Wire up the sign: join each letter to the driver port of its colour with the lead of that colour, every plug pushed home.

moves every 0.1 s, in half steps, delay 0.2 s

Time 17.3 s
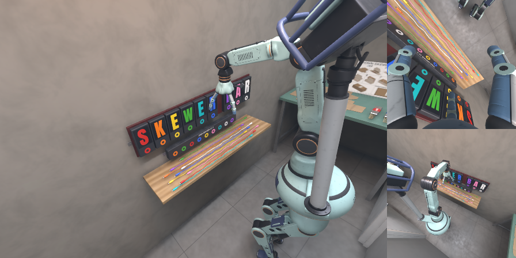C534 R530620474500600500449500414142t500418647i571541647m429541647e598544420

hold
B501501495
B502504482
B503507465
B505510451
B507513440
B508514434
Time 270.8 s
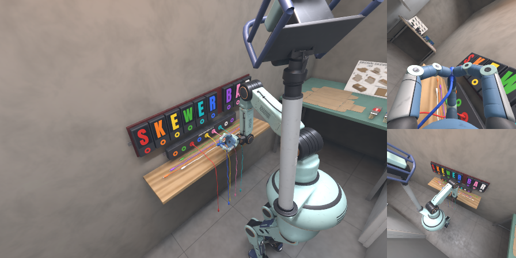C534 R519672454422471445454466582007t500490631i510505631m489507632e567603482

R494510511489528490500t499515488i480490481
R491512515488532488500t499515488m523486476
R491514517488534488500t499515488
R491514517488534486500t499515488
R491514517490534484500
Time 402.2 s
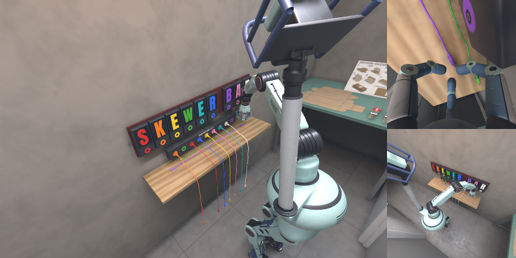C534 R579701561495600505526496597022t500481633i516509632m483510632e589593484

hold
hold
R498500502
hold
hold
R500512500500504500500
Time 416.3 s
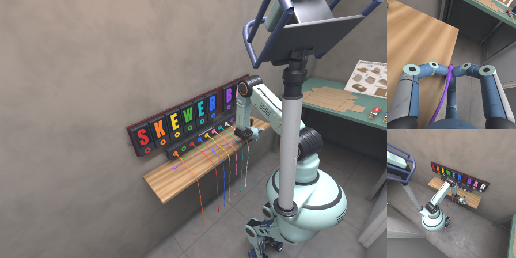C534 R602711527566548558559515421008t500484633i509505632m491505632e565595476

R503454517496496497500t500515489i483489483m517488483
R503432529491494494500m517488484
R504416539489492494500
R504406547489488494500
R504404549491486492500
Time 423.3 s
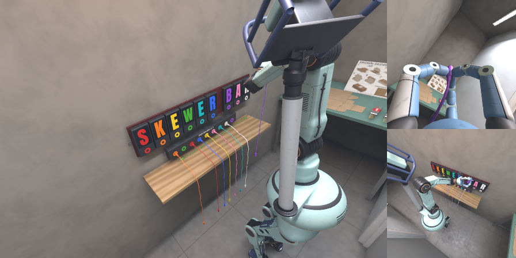C534 R605566514562457566565481427006t500485632i508504632m491504632e598542407

R479602527481488491500t499518487i485489485m517484482
R479604527481488493500t499517487m516485482
R480602525483488493500t499518486i485489484m517484481
R480604525483488493500t499517487i485489485m516485482
R480604525483488495500t499517487i486489486m516485483
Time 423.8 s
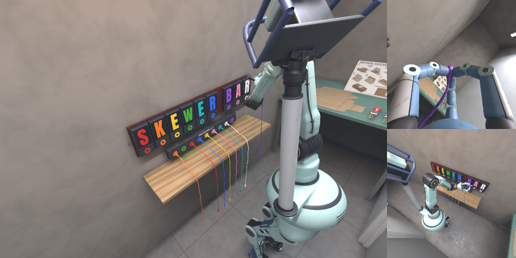C534 R600595521550464579570463439006t500485632i508504632m491504632e589545424

R479604527482488497500t499519485i484488483m518484480
R482600525484488499500t499518486i485489484m517484481
R482600525486488500500t499517487i485489485m516485482
R482592523488488500500t499519485i484488483m518484480
R487568518489492502500t499518486i485489484m517484481
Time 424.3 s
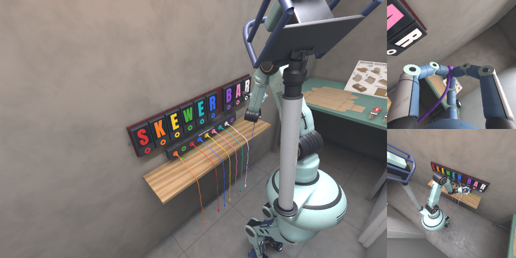C534 R594624528540475588574453453006t500485632i508504632m491504632e580556445

R492544511i486489485m517485482
R495522503496498501500t499517487i486489486m516485483
hold
hold
hold
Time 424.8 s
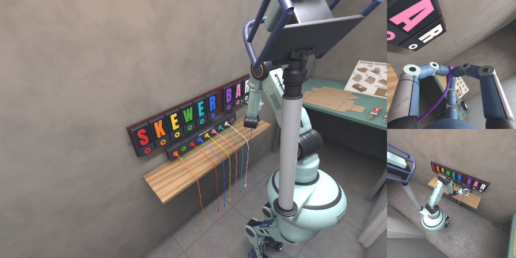C534 R591638532535481592577450460006t500485632i508504632m491504632e575565456

hold
hold
hold
hold
hold
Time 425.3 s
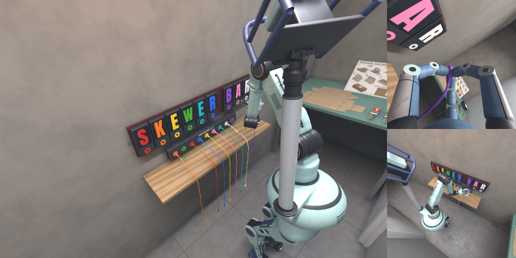C534 R591638532535481592577450460006t500485632i508504632m491504632e575565456

R498508502498494498500t499519485i485488484m518484480
R493520505494488497500t499520484i483488482m519484478
R488538510489482494500t499520484m520484478
R482554513487474494500t499520484i483487482
R479562515485468495500t499521482i482487480m521483476
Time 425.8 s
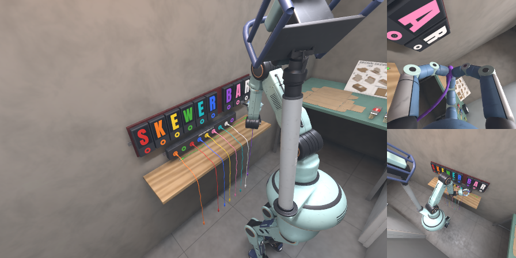C534 R590641533529483594579448467006t500485632i508504632m491504632e575565457

R477570516482466497500t499523480i479485476m524482472
R477572516482466497500t499525477i477484472m526481467
R475574518484464499500t499526476i476484470m527481465
R474576520486464502500t499526476
R474576520485464504500t499525477
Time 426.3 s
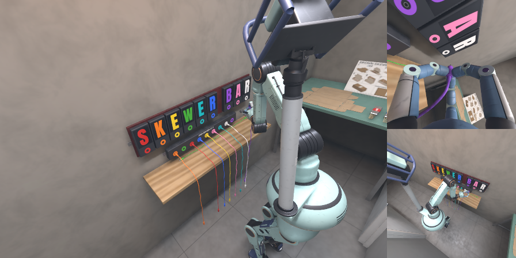C534 R584657537503495600581442495006t500486632i508504632m491504632e579573467

R474576520487462504500
R476576520489462504500
R476576520493462507500
R474576520495462507500
R476572522497462506500
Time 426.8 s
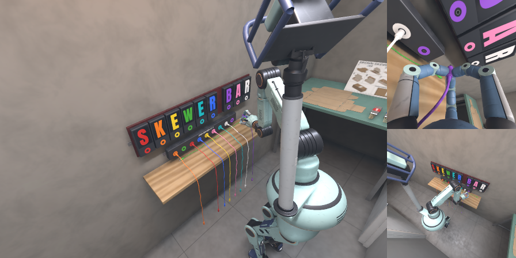C534 R576679542470506595579446529006t500486632i508504632m491504632e588587481

R476564524499464504500
R473546528500474502500
R473530530500484500500
R475514526500492500500
R485504520t499524479i477484473m526481468
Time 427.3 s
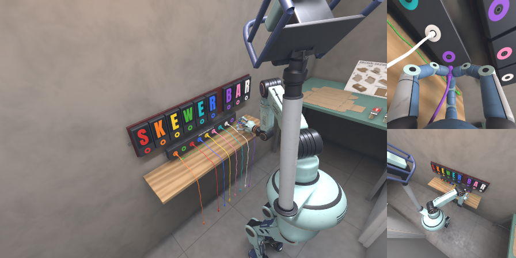C534 R567697549441506580568450554006t500486632i508504632m491504632e597606490

R492500511t499521482i481486478m523482473
R497500504t499519484i484487483m520483478
Rt499520483m520483477
Rt499520483
hold
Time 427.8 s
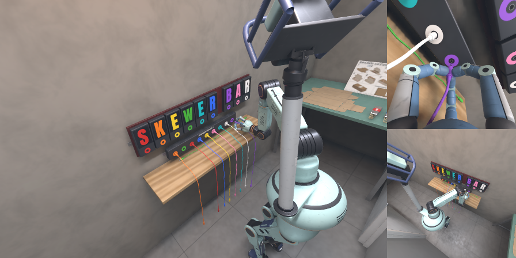C534 R564698552439506579567450556006t500486632i508504632m491504632e596608491

hold
hold
R502500500
hold
hold
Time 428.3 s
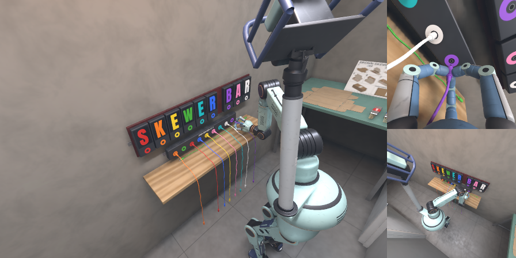C534 R564698552439506579567450555006t500486632i508504632m491504632e596608491

hold
hold
hold
hold
hold
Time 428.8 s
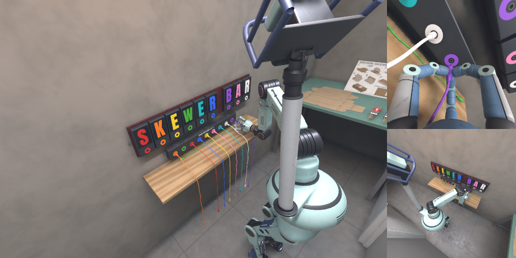C534 R564698552439506579567450555006t500486632i508504632m491504632e596608491

hold
hold
hold
hold
hold
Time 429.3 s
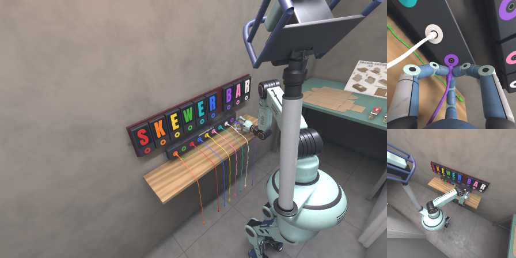C534 R564698552439506579567450555006t500486632i508504632m491504632e596608491

hold
hold
Rt499520483i485487483
Rt499520483
Rt499521483
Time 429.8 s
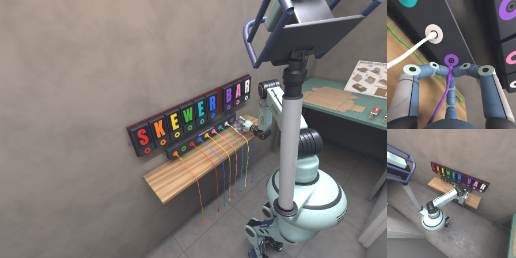C534 R564698552439506579567450555006t500486632i508504632m491504632e596608491

Rt499521483
Rt499521483
Rt499521483
Rt499521483
Rt499521483
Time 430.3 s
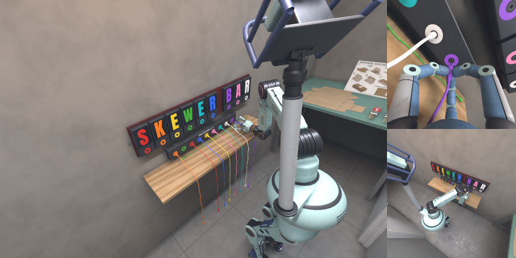C534 R564698552439506579567450555006t500486632i508504632m491504632e596608491

Rt499521483
Rt499521483
Rt499521483i485487484
Rt499521483
Rt499521483
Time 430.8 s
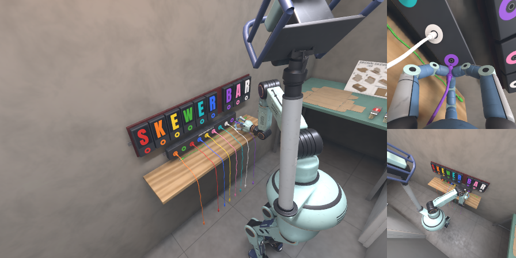C534 R564698552439506579567450555006t500486632i508504632m491504632e596608491

Rt499521483
Rt499521483
Rt499521483
Rt499521483
Rt499521483
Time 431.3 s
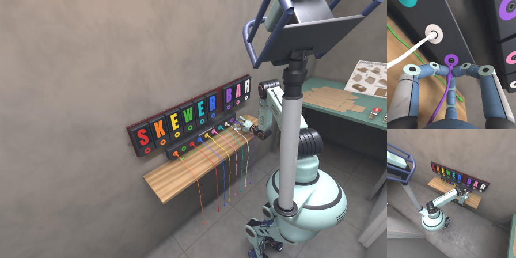C534 R564698552439506579567450555006t500486632i508504632m491504632e596608491

Rt499521483
R495500507500500498500t499521483
R491500515498502498500t499521483
R486498522496504497500t499521482
R484498524t499521482i486487484
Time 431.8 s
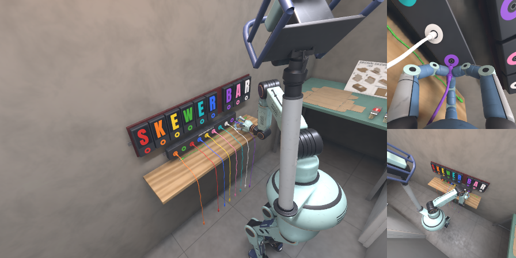C534 R563698553439507579566450555006t500486632i508504632m491504632e596608491

R482498521498502498500t499521482
R485500520t499521482
R485500518t499520483m521483476
R487500520t499522480i481489481m523482472
R487500518t499524478i478488478m526481468
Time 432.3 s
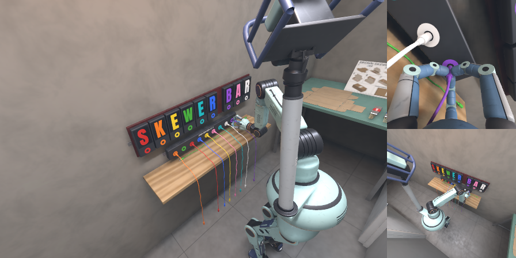C534 R560698558441509580567450555007t500486632i510501631m491504632e592607490

R487500518t500524480i470487467m529485466
hold
Ri470487467
Rm529484466
hold
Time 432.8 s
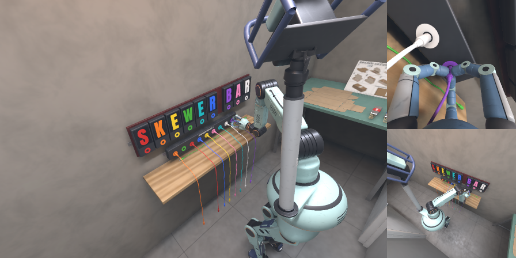C534 R559698559441510580567450555007t500486631i511502631m491505632e591607490

hold
hold
hold
hold
hold
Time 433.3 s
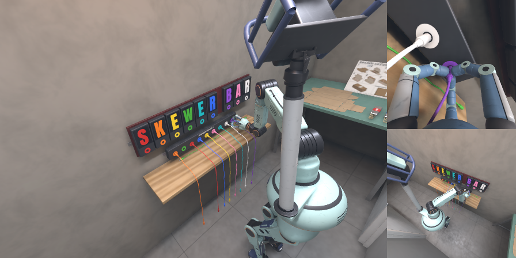C534 R559698559441510580567450555007t500486631i511502631m491505631e591607490

hold
hold
hold
hold
hold
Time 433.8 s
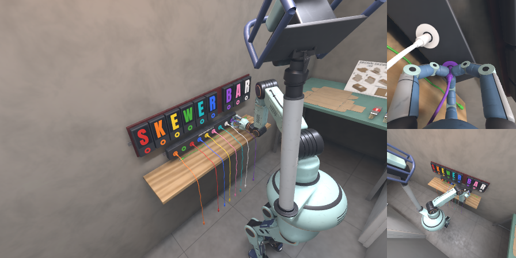C534 R559698559441510580567450555007t500486631i511502631m491505631e591607490

hold
hold
hold
hold
hold
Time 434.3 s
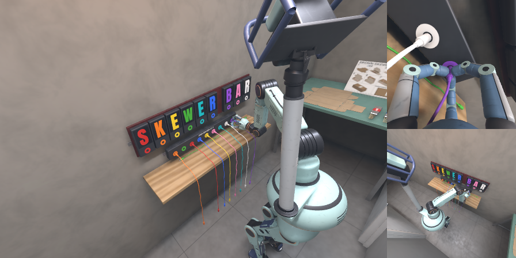C534 R559698559441510580567450555007t500486631i511502631m491505631e591607490

hold
hold
hold
R494500509
R500500500
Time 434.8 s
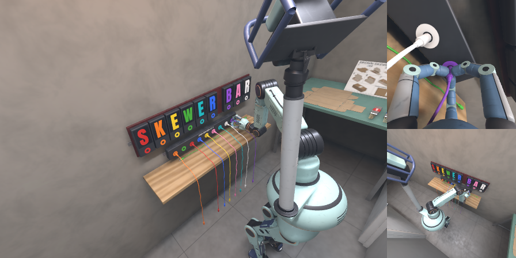C534 R559698559441510580567450555007t500486631i511502631m491505631e591607490

R502500498
hold
hold
Rt500521482i472488471m526485470
Rt500517486i476490477m523487476
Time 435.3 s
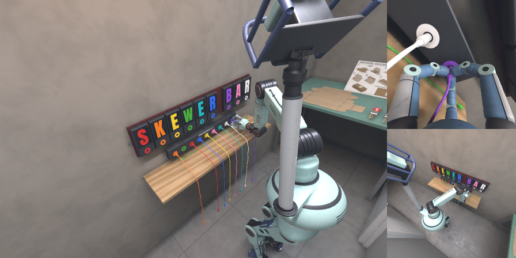C534 R559698559441509580567450555007t500486632i510502632m491505632e591607490

Ri476490478m523487477
hold
Rt500518485i475490476m524487475
Rt500520483i473488472m526486471
Rt500522480i471487467m528484466
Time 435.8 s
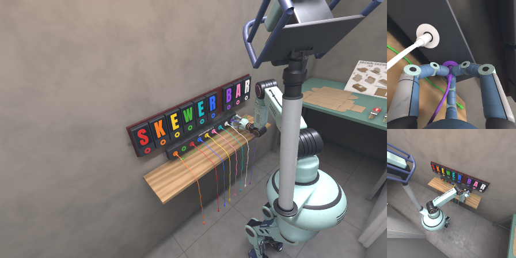C534 R559698559441509580567450555007t500486632i510502632m491505632e592607490

Rt500523479i470487465m529484464
hold
hold
hold
hold
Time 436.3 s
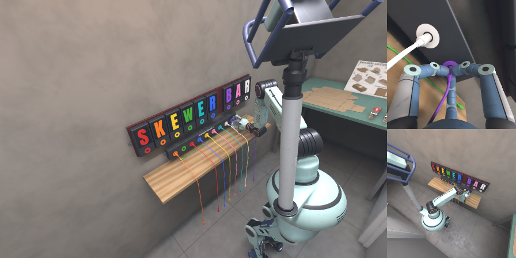C534 R559698559441509580567450555007t500486632i510502632m491505632e592607490

hold
hold
hold
hold
hold
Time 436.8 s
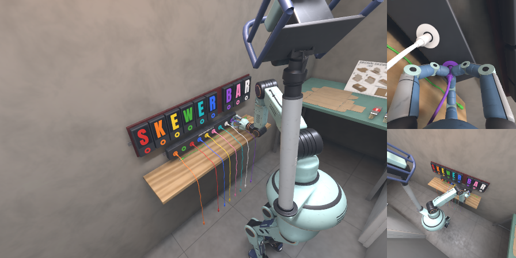C534 R559698559441509580567450555007t500486632i510502632m491505632e592607490

hold
hold
hold
hold
hold
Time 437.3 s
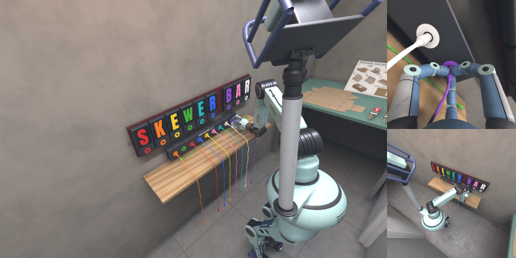C534 R559698559441509580567450555007t500486632i510502632m491505632e592607490

hold
hold
hold
hold
hold
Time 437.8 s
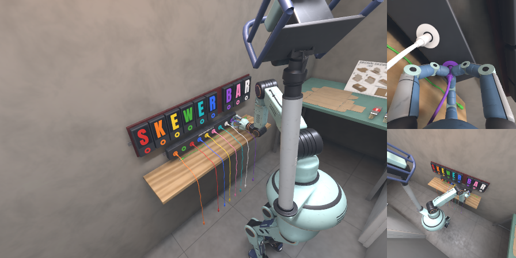C534 R559698559441509580567450555007t500486632i510502632m491505632e592607490

hold
hold
hold
hold
hold
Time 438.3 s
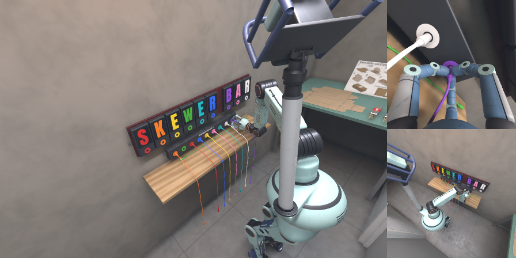C534 R559698559441509580567450555007t500486632i510502632m491505632e592607490

hold
hold
hold
hold
hold
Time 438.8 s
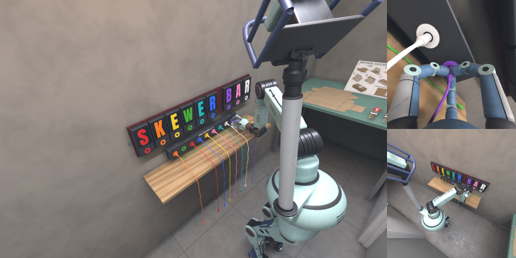C534 R559698559441509580567450555007t500486632i510502632m491505632e592607490

hold
hold
hold
hold
hold
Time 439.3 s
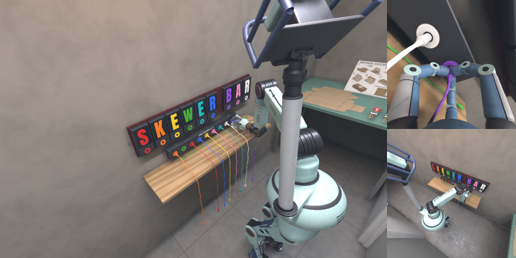C534 R559698559441509580567450555007t500486632i510502632m491505632e592607490

hold
hold
hold
hold
hold
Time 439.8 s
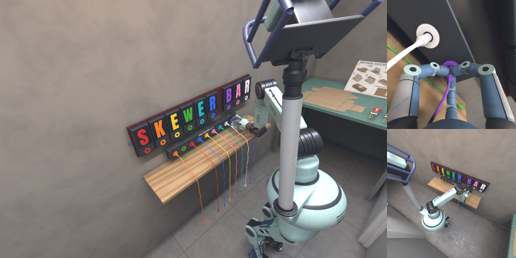C534 R559698559441509580567450555007t500486632i510502632m491505632e592607490

hold
hold
hold
hold
hold
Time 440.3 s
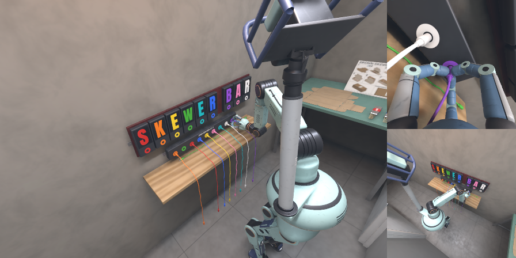C534 R559698559441509580567450555007t500486632i510502632m491505632e592607490

hold
hold
hold
hold
hold
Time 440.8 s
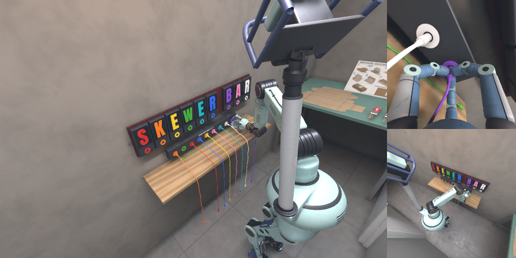C534 R559698559441509580567450555007t500486632i510502632m491505632e592607490

hold
hold
hold
hold
hold
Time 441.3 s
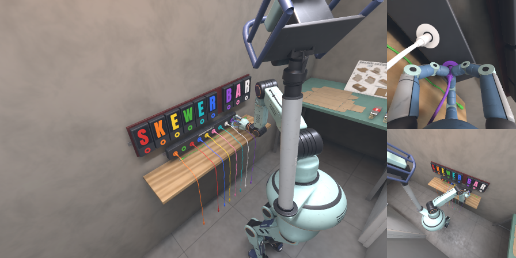C534 R559698559441509580567450555007t500486632i510502632m491505632e592607490

hold
hold
hold
hold
hold
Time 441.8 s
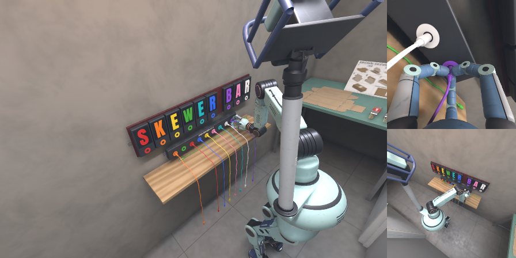C534 R559698559441509580567450555007t500486632i510502632m491505632e592607490

hold
hold
hold
hold
hold
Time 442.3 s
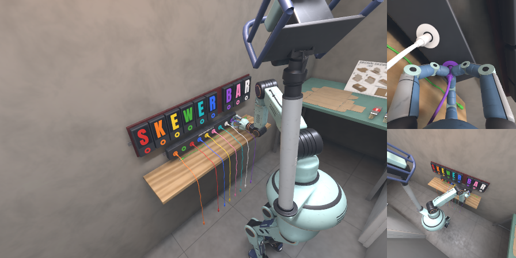C534 R559698559441509580567450555007t500486632i510502632m491505632e592607490

hold
hold
hold
hold
hold
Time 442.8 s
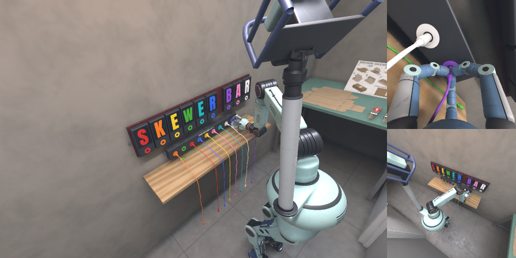C534 R559698559441509580567450555007t500486632i510502632m491505632e592607490

hold
hold
hold
hold
hold
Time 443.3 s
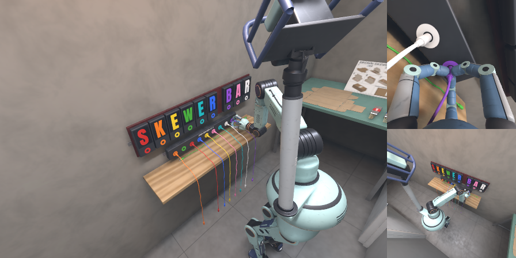C534 R559698559441509580567450555007t500486632i510502632m491505632e592607490

hold
hold
hold
hold
hold
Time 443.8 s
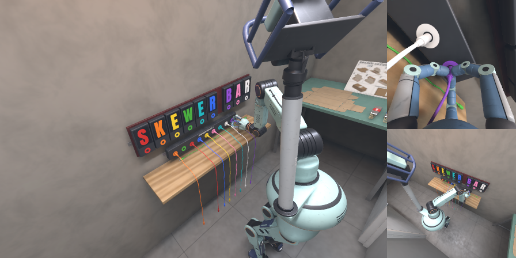C534 R559698559441509580567450555007t500486632i510502632m491505632e592607490

hold
hold
hold
hold
hold
